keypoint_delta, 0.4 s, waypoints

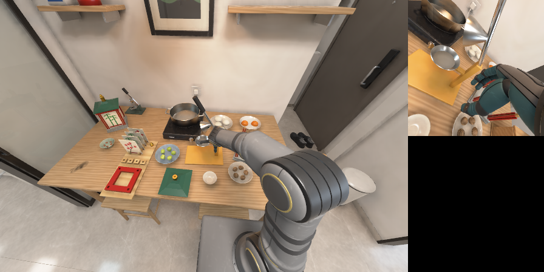R 66 548 453, -1 100 0, 26 1 97, 40, tips 12 13 105, 21 66 106, 6 65 105. Base. Head 6 46. Camera 788, 0 72 70, 100 0 0

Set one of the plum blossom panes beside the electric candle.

R502500500499500496501500505t500499500i500500500m500499500 B498515500
